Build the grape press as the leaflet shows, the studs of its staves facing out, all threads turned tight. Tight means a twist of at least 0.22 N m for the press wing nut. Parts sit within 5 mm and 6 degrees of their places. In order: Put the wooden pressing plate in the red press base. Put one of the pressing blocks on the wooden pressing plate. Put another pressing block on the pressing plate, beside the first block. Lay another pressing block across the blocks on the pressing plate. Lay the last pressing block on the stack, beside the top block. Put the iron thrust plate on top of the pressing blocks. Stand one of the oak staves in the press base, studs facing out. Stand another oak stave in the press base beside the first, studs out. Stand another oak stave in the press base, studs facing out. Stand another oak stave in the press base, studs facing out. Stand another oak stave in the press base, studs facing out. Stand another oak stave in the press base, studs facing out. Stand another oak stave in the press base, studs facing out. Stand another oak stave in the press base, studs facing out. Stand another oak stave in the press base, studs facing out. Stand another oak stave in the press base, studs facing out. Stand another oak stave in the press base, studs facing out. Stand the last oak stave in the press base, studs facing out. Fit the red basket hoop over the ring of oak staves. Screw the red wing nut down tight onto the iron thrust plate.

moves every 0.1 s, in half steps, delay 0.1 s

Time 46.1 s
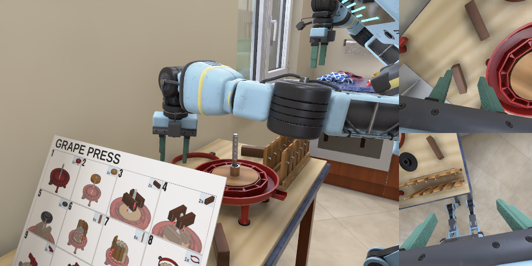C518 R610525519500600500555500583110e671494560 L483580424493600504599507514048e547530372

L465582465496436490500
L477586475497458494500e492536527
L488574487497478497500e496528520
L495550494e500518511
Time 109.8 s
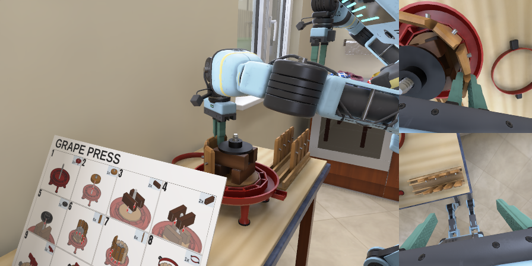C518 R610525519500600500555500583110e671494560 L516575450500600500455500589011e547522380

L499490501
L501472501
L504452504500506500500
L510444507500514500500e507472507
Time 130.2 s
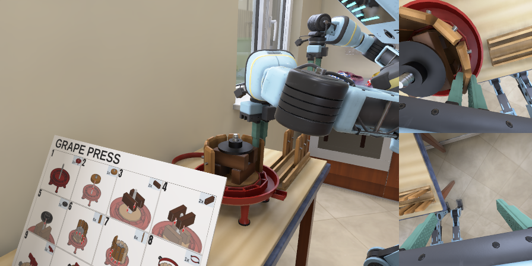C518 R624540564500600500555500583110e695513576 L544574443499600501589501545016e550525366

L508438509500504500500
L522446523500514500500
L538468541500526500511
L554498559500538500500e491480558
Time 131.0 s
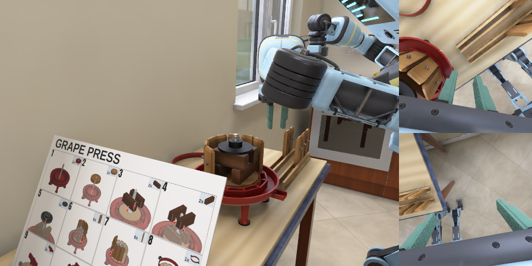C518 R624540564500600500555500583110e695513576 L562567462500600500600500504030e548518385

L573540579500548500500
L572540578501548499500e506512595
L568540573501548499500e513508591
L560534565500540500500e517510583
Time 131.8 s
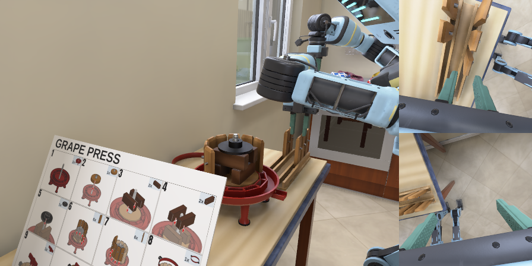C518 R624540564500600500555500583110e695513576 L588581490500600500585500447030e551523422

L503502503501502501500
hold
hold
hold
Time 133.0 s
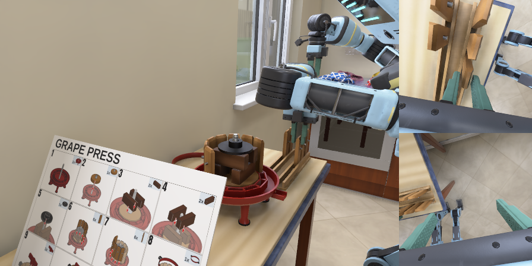C518 R624540564500600500555500583110e695513576 L589590491501600500584500445015e551529424

hold
L500502500
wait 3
L500490500
L499474499
L496446490e503464489
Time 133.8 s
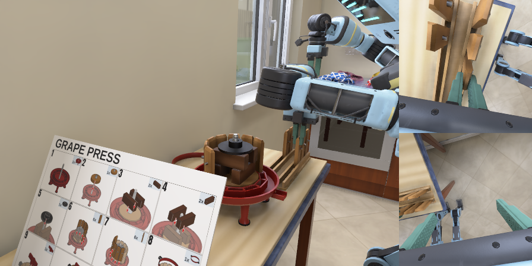C518 R624540564500600500555500583110e695513576 L589590490501600500584500445011e551529424

L492426477500498500500
L482426448500494500500
L473438418500490500500
L464454400500486500500
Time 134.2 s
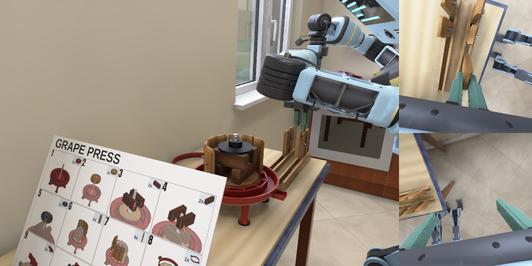C518 R624540564500600500555500583110e695513576 L587576485500600501585500447011e550521417

L457468392497484500500e488488383
L455482392497484500500e493500378
L452492392499482499500e502512376
L445496393500480500500e512518375
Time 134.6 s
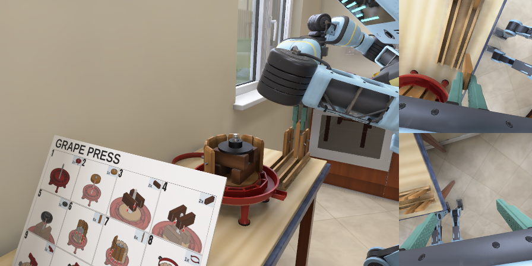C518 R624540564500600500555500583110e695513576 L578568462500600501590500457011e547519391

L439498396499478501500e519526376
L429498405499474501500e527526388
L421498418500472500500e532522405
L420498440500472500500
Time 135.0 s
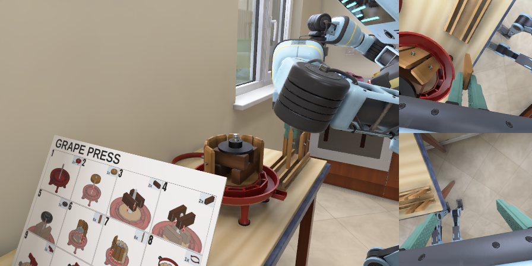C518 R624540564500600500555500583110e695513576 L564567439500600501596500473011e551524364

L426500465499474501500
L443500485499480501500
L463498499499488501500
L484500501
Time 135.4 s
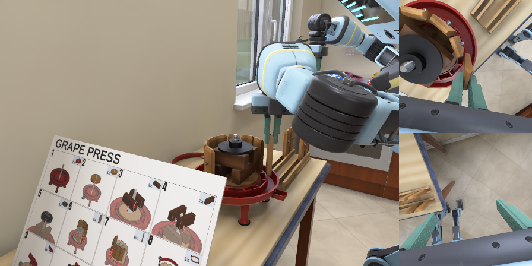C518 R624540564500600500555500583110e695513576 L549567430500600501600500492011e554527355

L496500501
hold
hold
L499510501
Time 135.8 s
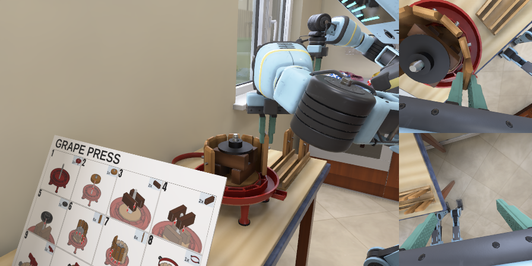C518 R624540564500600500555500583110e695513576 L547567430500600500600500494011e554527355

L497520503501500499500
L499528501
L499530501
L500528500
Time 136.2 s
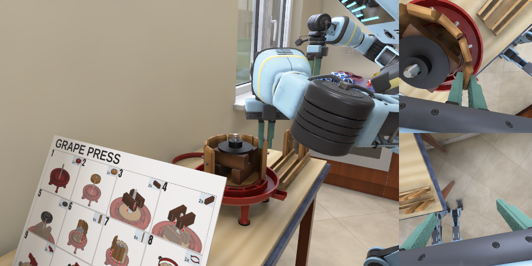C518 R624540564500600500555500583110e695513576 L546572430500600501600500494011e554529355

L501522501
L501512501
hold
hold
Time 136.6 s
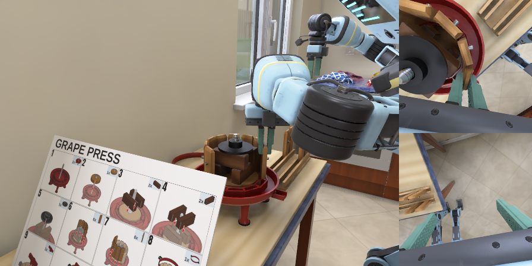C518 R624540564500600500555500583110e695513576 L546575430500600501600500494011e554531355

L500504500500500500510
L501502501500500500508
L501490501
L501470501
L503446503
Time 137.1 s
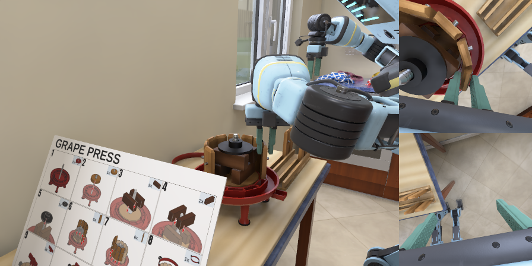C518 R624540564500600500555500583110e695513576 L546574431500600501600500494019e554530355

L507432513500502500500e496468520
L518446540500508500500e489462541
L531470566500512500500
L540500588500516500500
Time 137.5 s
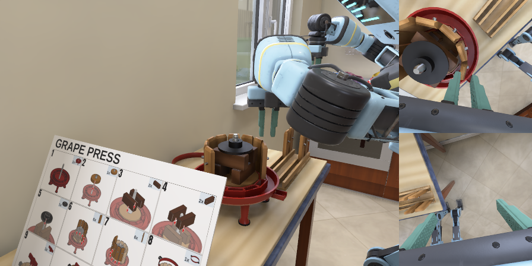C518 R624540564500600500555500583110e695513576 L548562435500600501600500492019e553524360

L547522601500520500511
L548530605500520500500e479490607
L550532607500520500500e486492611
L550534607500520500500e493496613
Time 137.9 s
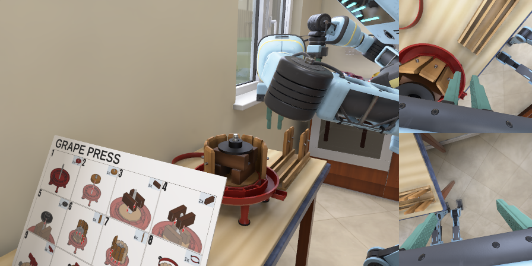C518 R624540564500600500555500583110e695513576 L558565456500600501598500478019e547521381

L550534607501520499500
L548532605501520499500
L548532605500520500500
L548532605500518500500e525510610
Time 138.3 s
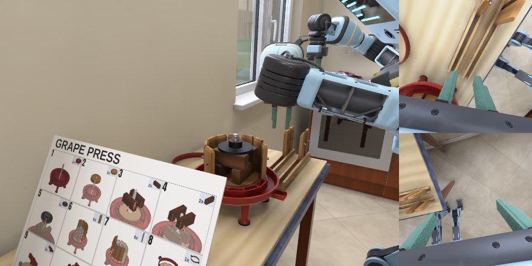C518 R624540564500600500555500583110e695513576 L569572480500600500593500463030e547522406

L548532605503518500500e534510607
L543528594503518500500e535514591
L537524578500516500500e534516575
L525518556500510500500e529514558
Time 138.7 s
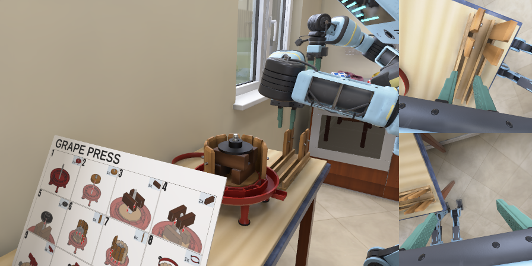C518 R624540564500600500555500583110e695513576 L580579502501600500587499450030e554525430

L514510536503506500500e518506535
L506506516
hold
L500502500500500500500
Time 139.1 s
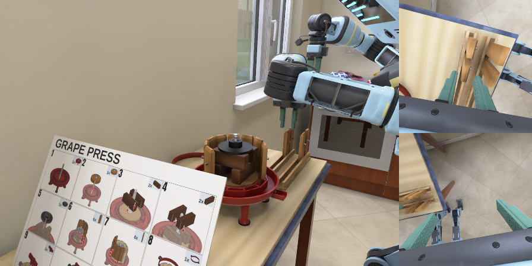C518 R624540564500600500555500583110e695513576 L584582511501600500584500446030e559526438

hold
L500502500
L499516499500502500500
L499532499
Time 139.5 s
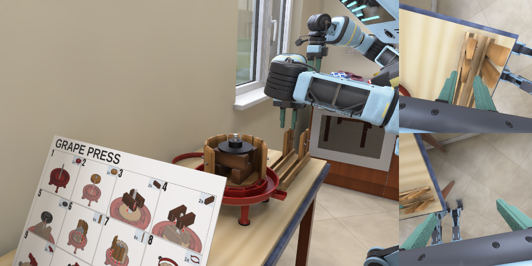C518 R624540564500600500555500583110e695513576 L584582511501600500584500446030e559527438

L500540500
L500536500499500501470
L500522500
L499508501
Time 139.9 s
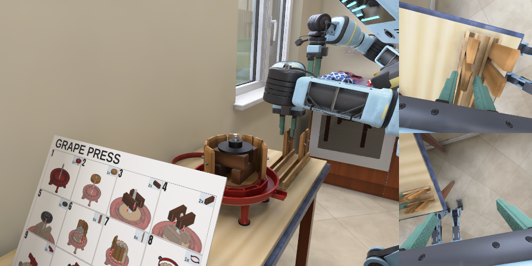C518 R624540564500600500555500583110e695513576 L584590511500600500583500445022e559531439

hold
hold
hold
L500490500
L499474499
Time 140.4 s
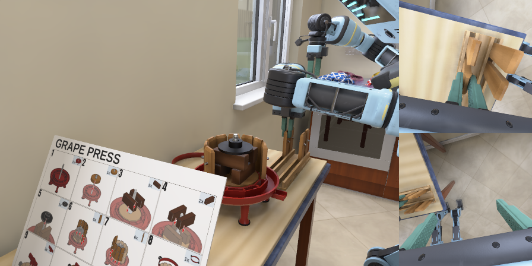C518 R624540564500600500555500583110e695513576 L584590511500600499583500445011e559531439

L499446490e496468487
L495426477e494456476
L488426446e481456450
L481436417
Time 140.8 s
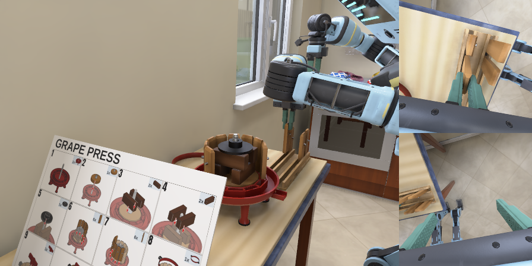C518 R624540564500600500555500583110e695513576 L583580508500600500583500445011e558525436

L474452399
L472464390
L470478386e470490388
L470486386e476498383
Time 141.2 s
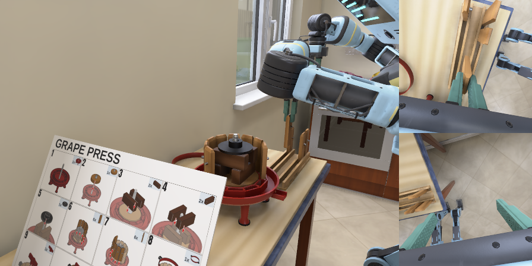C518 R624540564500600500555500583110e695513576 L578569488500600500583500445011e550520417

L469494384e483506379
L466498384500500500500e493510378
L465500385
L462502385
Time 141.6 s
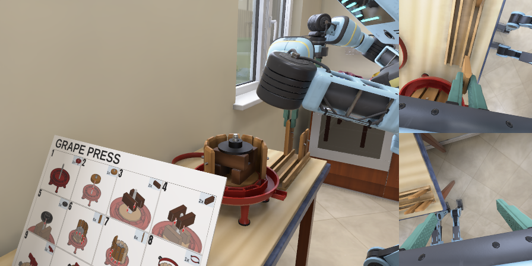C518 R624540564500600500555500583110e695513576 L571566462500600501583501445011e547521390

L459502388
L453502391
L446500395e540526390
L440500403e543524403
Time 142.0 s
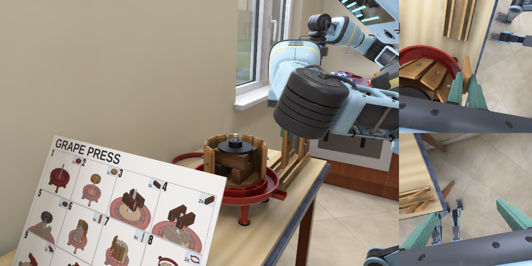C518 R624540564500600500555500583110e695513576 L562567438500600501583501445011e551527363

L433500428e534518433
L430502456500498500500
L444502484
L466500504
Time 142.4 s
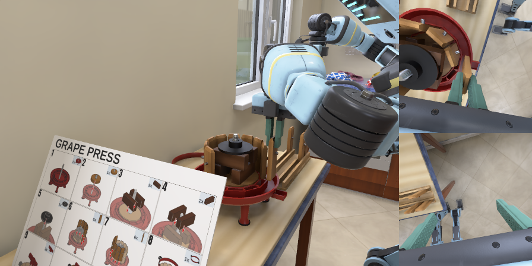C518 R624540564500600500555500583110e695513576 L548567421500600501584500445011e558531347

L484498509
L496500504
hold
hold
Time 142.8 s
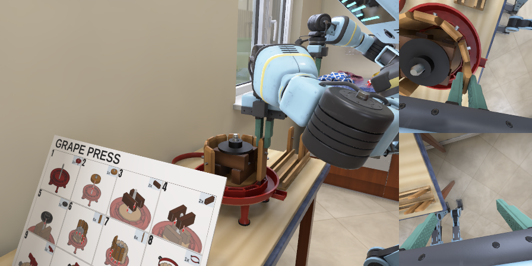C518 R624540564500600500555500583110e695513576 L543567422500600501584500446011e557531349

L500510503499502501500
L500520506
L500528503
L500532500
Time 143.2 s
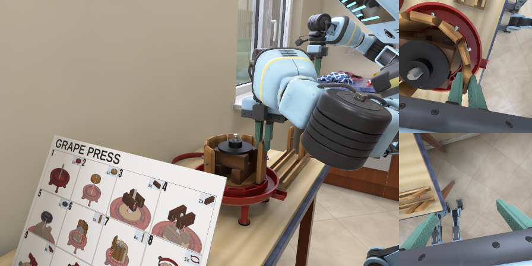C518 R624540564500600500555500583110e695513576 L543570423499600500583501445011e557532349

L500530500
L500524500
hold
L500506500
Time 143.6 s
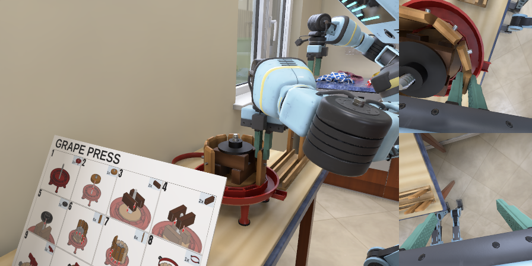C518 R624540564500600500555500583110e695513576 L543575422499600500583501445011e557534348

hold
hold
L500506500500500500510
L503502500500500500508
L501490499
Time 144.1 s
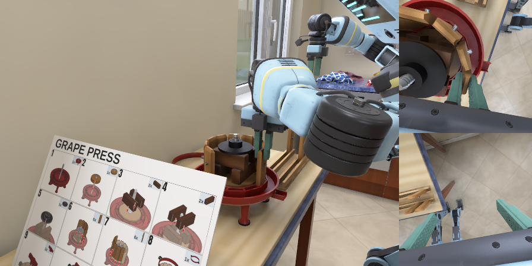C518 R624540564500600500555500583110e695513576 L543576422499600500583500445020e557534348

L500472500
L501450504
L508434512e492472521
L521442532e484466539
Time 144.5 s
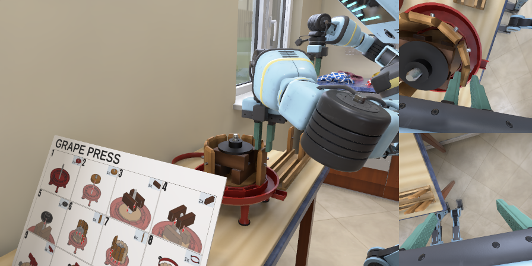C518 R624540564500600500555500583110e695513576 L544567423499600500583501445019e557532349

L537464555e477472551
L551492578e472472570
L559516590500500500511
L562526593
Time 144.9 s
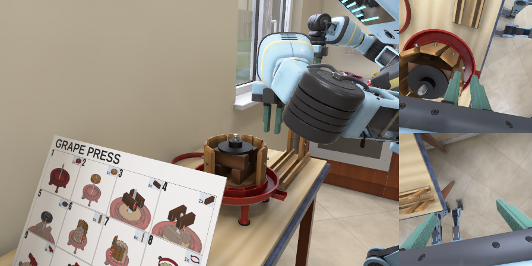C518 R624540564500600500555500583110e695513576 L553562437499600500583501445020e552526360

L563528594
L563528594e480490603
L563528594e489488606
L563528594e497490612
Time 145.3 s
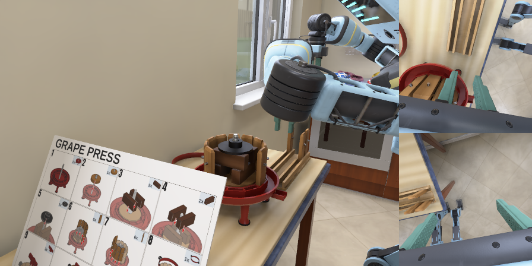C518 R624540564500600500555500583110e695513576 L567568458499600500583501445030e547523382

L560530594
L560530594
L563528594501498499500
L563526594e527506609
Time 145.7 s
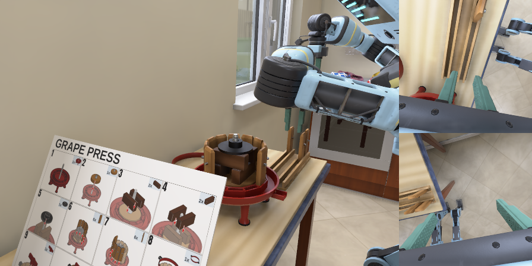C518 R624540564500600500555500583110e695513576 L581574479499600500583500445030e547523407

L562528593e536504606
L555526583e536506589
L545522570e534508572
L532514549
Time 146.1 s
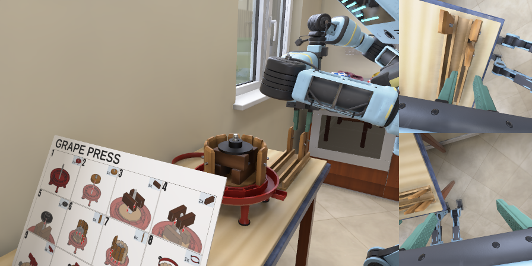C518 R624540564500600500555500583110e695513576 L594580498500600500584500446030e555524430

L519506532
L508506514
hold
hold
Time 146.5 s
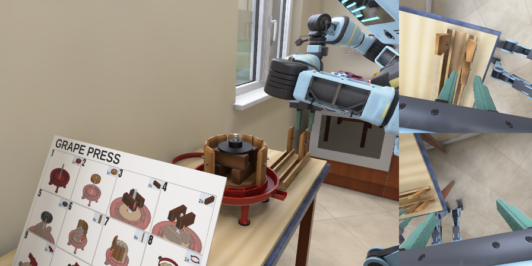C518 R624540564500600500555500583110e695513576 L597582504500600500584500445030e559525438

hold
L500516500
L503532500499502499500
L501540499
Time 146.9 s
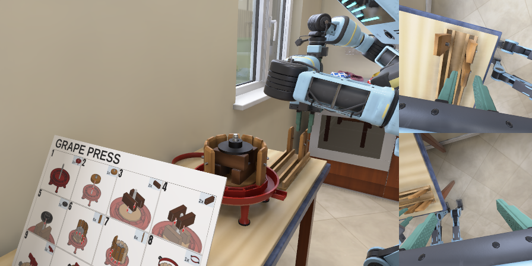C518 R624540564500600500555500583110e695513576 L598584504500600500584500445030e559526438

L500536500500500500470
L500522500
L500508500
L500502500
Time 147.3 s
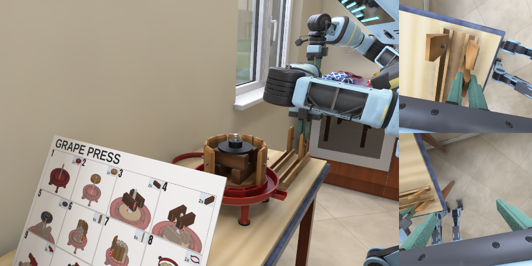C518 R624540564500600500555500583110e695513576 L598590504500600500583500445012e558530438

hold
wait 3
L500488500
L500468497
Re500500500 L495440488e496462484
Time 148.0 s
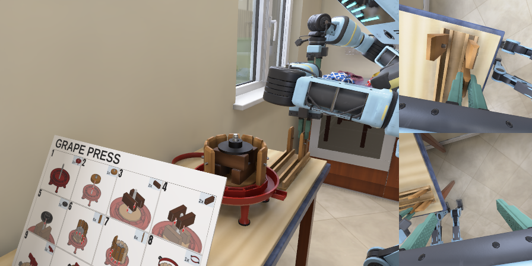C518 R624540564500600500555500583110e695513576 L598589504500600500583500445011e558530438

L487418474500502500500e493448469
L475414447500504500500
L463422419500506500500
L454436403500508500500
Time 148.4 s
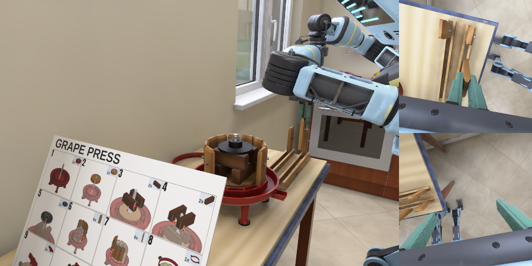C518 R624540564500600500555500583110e695514576 L594572495500600500582500443011e556521431

L449452395499508499500e467484391
L446462392499508499500e472492384
L445468390499510501500e478502379
L443476389499512501500e486510376
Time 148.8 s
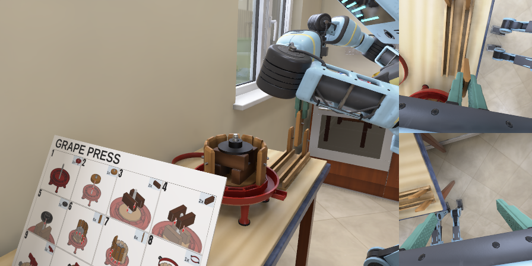C518 R624540564500600500555500583110e695513576 L582561472500600501579500438011e549517407

L442482387497510500500e496514375
L441484389499510499500e506520377
L438484389500512500500e516526379
L436484390499514501500e524526382
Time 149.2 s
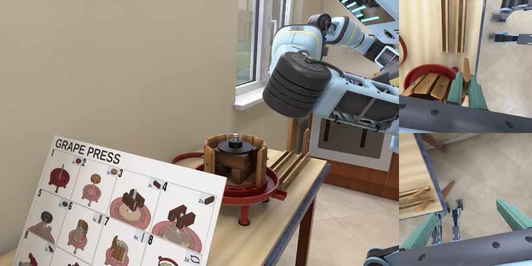C518 R624540564500600500555500583110e695513576 L569557448501600501573500432011e548520380

L433482393499516501500e533524391
L430480395499518499500e536524407
L427478401499518499500e537522419
L423476416499522501500
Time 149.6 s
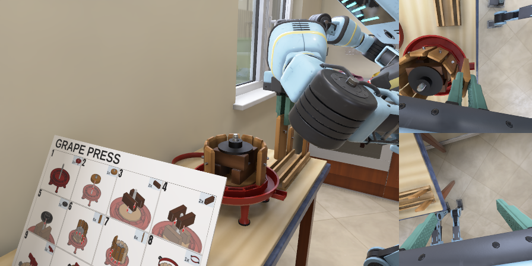C518 R624540564500600500555500583110e695513576 L555552425501600501564500423011e554526356

L425478436499524501500
L436502469499524501500
L451532497499520501500
L468564510500514500500
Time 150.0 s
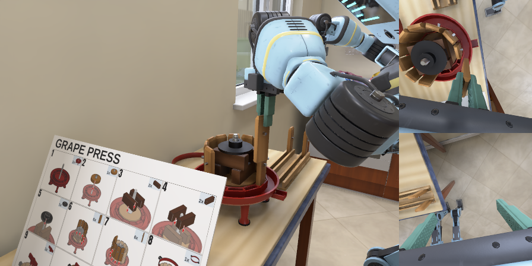C518 R624540564500600500555500583110e695513576 L540551414500600500550500413011e558529347

L484580512501508501500e503522492
L493566507501504501500e506514489
L497542503
L500520503
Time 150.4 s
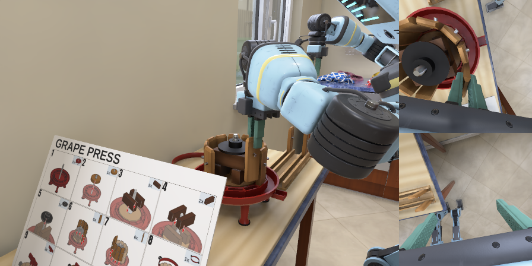C518 R624540564500600500555500583110e695513576 L537565415500600500545500411011e559534346

L500506500
L500500500
hold
hold
L501508501
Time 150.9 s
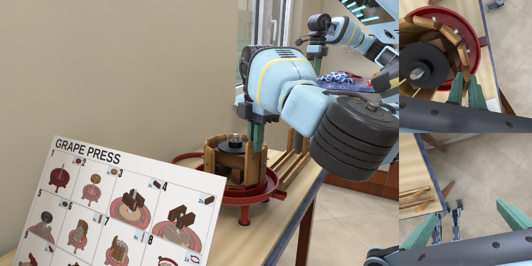C518 R624540564500600500555500583110e695513576 L537567416500600501545501411011e559534345

L503520503499500501500
L501528501
L500530500
L500528500
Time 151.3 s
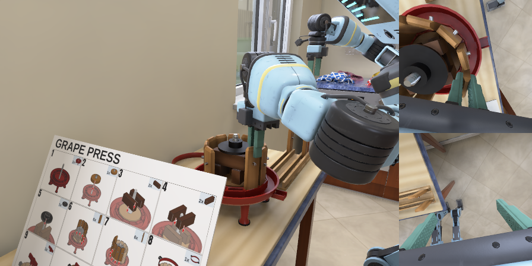C518 R624540564500600500555500583110e695513576 L537572416499600500545500411011e559535345

L501522501
L500512500
hold
hold
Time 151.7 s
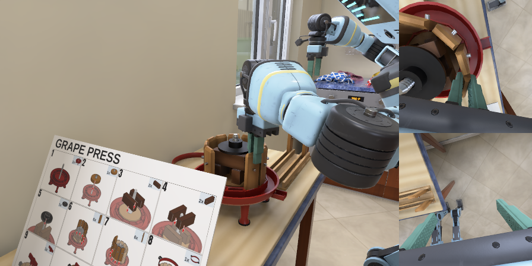C518 R624540564500600500555500583110e695513576 L537575416499600500545500411011e559537345

hold
L500504500500500500510
L501500499500500500508
L501486499
L500468500
